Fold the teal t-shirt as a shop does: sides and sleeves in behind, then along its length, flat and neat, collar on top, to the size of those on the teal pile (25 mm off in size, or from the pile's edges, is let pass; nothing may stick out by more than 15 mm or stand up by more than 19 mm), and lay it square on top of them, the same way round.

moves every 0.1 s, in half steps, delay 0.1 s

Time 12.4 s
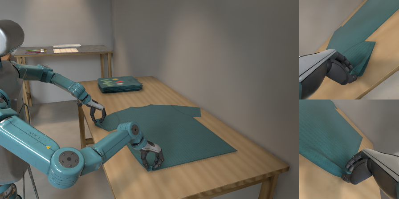C521 R506660466500600501592499538020t516529624i521564625m504564625e443612395 L429660571500600500408500462018t516471624i521438626m504438625e344598599

R504506502t500504500i500496500m500495500 L504504502t500496500i500507500m500505500
R504504500t500504500i500496500 L504504502t500496500i500507499m500505500
R504506500t500504500i500496500m500495500 L504504502t500495500i500507499m500505500
R504506500t500505500i500496500m500495500 L504504502t500495500i500507499m500505500
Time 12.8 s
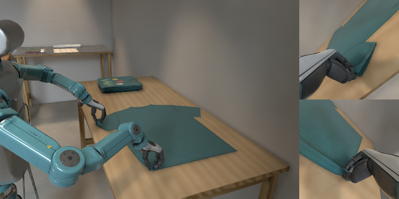C521 R507660467500600501592499538011t515533624i521559625m504559625e443612396 L430660571500600500408500462007t515466624i521445626m504444625e345598599

Rt500505500i500495500 Lt500495500m500505500
R500506500t500506500i500495500m500495500 Lt500494500i500505499m500505500
Rt500507499i500495500m500495500 Lt500493499m500506499
Rt500506499i500494499m500495500 Lt500491497i499506497m500503498
